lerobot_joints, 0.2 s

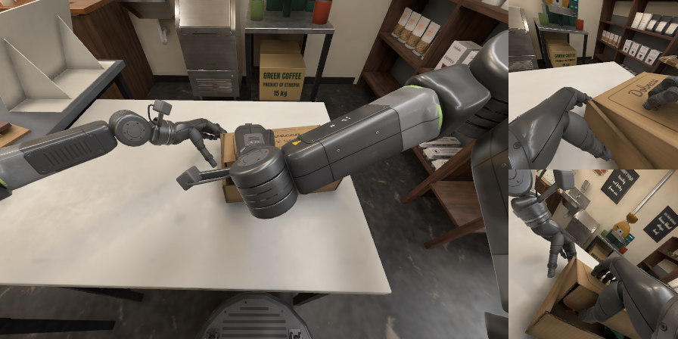R joints 115 16 -104 128 40 -92 111, 457 21 82, 39 4 -92, 92 9 39, 70, tips 14 3 124, 21 87 125, 4 88 125, -13 84 121, -27 85 109. L joints 90 54 -90 101 102 -29 38, 541 98 26, -18 -70 -70, -97 25 0, 96, tips 15 12 123, 21 -97 127, 4 -106 125, -12 -107 122, -27 -101 104. Torso joints 195. Base. Head 0 43. Camera 147 2 422, 62 0 -78, 0 -100 0
{"right_j1.pos": 115.4, "right_j2.pos": 15.9, "right_j3.pos": -103.8, "right_j4.pos": 127.5, "right_j5.pos": 40.3, "right_j6.pos": -92.1, "right_j7.pos": 111.0, "right_grip.pos": 73, "right_thumb_x.pos": 13.8, "right_thumb_y.pos": 2.8, "right_thumb_z.pos": 124.5, "right_index_x.pos": 21.1, "right_index_y.pos": 87.2, "right_index_z.pos": 125.2, "right_middle_x.pos": 4.4, "right_middle_y.pos": 88.0, "right_middle_z.pos": 125.1, "right_ring_x.pos": -12.7, "right_ring_y.pos": 84.3, "right_ring_z.pos": 121.1, "right_little_x.pos": -27.2, "right_little_y.pos": 85.4, "right_little_z.pos": 109.5, "left_j1.pos": 89.7, "left_j2.pos": 54.0, "left_j3.pos": -90.2, "left_j4.pos": 101.2, "left_j5.pos": 101.6, "left_j6.pos": -29.4, "left_j7.pos": 37.9, "left_grip.pos": 100, "left_thumb_x.pos": 15.1, "left_thumb_y.pos": 12.2, "left_thumb_z.pos": 123.0, "left_index_x.pos": 21.1, "left_index_y.pos": -97.1, "left_index_z.pos": 126.8, "left_middle_x.pos": 4.0, "left_middle_y.pos": -106.2, "left_middle_z.pos": 125.3, "left_ring_x.pos": -12.4, "left_ring_y.pos": -106.7, "left_ring_z.pos": 121.6, "left_little_x.pos": -27.2, "left_little_y.pos": -101.4, "left_little_z.pos": 103.8, "t1.pos": 195.1, "forward.pos": 0.0, "left.pos": 0.0, "turn_left.pos": 0.0, "pan.pos": 0.1, "tilt.pos": 43.1}

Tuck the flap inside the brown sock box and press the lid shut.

{"right_j1.pos": 115.2, "right_j2.pos": 15.7, "right_j3.pos": -103.8, "right_j4.pos": 127.2, "right_j5.pos": 40.1, "right_j6.pos": -92.1, "right_j7.pos": 111.0, "right_grip.pos": 52, "right_thumb_x.pos": 15.8, "right_thumb_y.pos": 14.8, "right_thumb_z.pos": 124.5, "right_index_x.pos": 21.1, "right_index_y.pos": 81.2, "right_index_z.pos": 125.2, "right_middle_x.pos": 4.4, "right_middle_y.pos": 84.5, "right_middle_z.pos": 125.0, "right_ring_x.pos": -12.7, "right_ring_y.pos": 81.3, "right_ring_z.pos": 121.1, "right_little_x.pos": -27.2, "right_little_y.pos": 84.4, "right_little_z.pos": 109.4, "left_j1.pos": 89.7, "left_j2.pos": 54.0, "left_j3.pos": -90.3, "left_j4.pos": 101.4, "left_j5.pos": 101.5, "left_j6.pos": -29.5, "left_j7.pos": 37.9, "left_grip.pos": 100, "left_thumb_x.pos": 15.0, "left_thumb_y.pos": 12.3, "left_thumb_z.pos": 123.3, "left_index_x.pos": 22.1, "left_index_y.pos": -105.1, "left_index_z.pos": 123.8, "left_middle_x.pos": 4.1, "left_middle_y.pos": -106.4, "left_middle_z.pos": 125.2, "left_ring_x.pos": -12.3, "left_ring_y.pos": -106.1, "left_ring_z.pos": 121.5, "left_little_x.pos": -28.6, "left_little_y.pos": -104.6, "left_little_z.pos": 101.8, "t1.pos": 195.1, "forward.pos": -0.1, "left.pos": 0.0, "turn_left.pos": 0.0, "pan.pos": 0.1, "tilt.pos": 43.1}
